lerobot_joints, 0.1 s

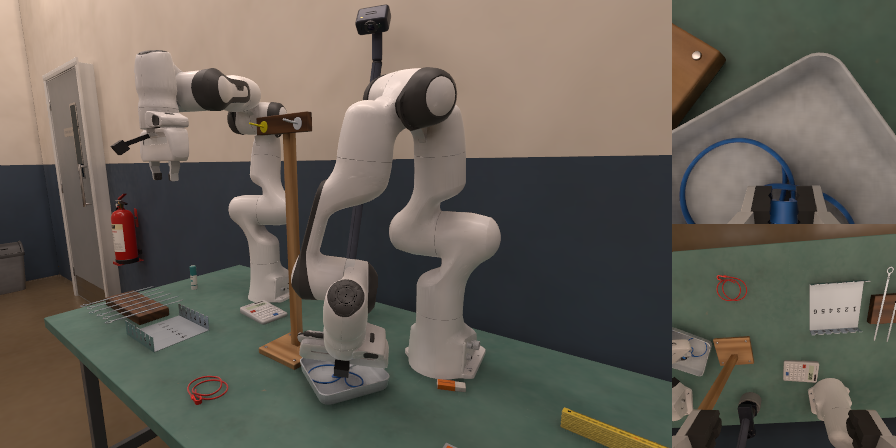R joints 30 -16 -4 114 -1 82 27, 483 -156 482, 0 0 -100, 0 -100 0, 80. L joints -12 11 32 167 55 33 2, 262 224 37, -41 -41 -81, -60 79 -10, 15. Camera 861 780 515, -71 -68 -17, -69 72 -2
{"right_j1.pos": 30.1, "right_j2.pos": -16.5, "right_j3.pos": -3.7, "right_j4.pos": 114.4, "right_j5.pos": -1.1, "right_j6.pos": 82.1, "right_j7.pos": 26.7, "right_grip.pos": 100, "left_j1.pos": -12.0, "left_j2.pos": 11.0, "left_j3.pos": 31.9, "left_j4.pos": 166.6, "left_j5.pos": 54.7, "left_j6.pos": 32.6, "left_j7.pos": 1.9, "left_grip.pos": 18}

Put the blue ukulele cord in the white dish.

{"right_j1.pos": 30.1, "right_j2.pos": -16.5, "right_j3.pos": -3.7, "right_j4.pos": 114.4, "right_j5.pos": -1.1, "right_j6.pos": 82.1, "right_j7.pos": 26.7, "right_grip.pos": 100, "left_j1.pos": -12.0, "left_j2.pos": 11.0, "left_j3.pos": 31.8, "left_j4.pos": 166.6, "left_j5.pos": 54.6, "left_j6.pos": 32.6, "left_j7.pos": 1.9, "left_grip.pos": 0}
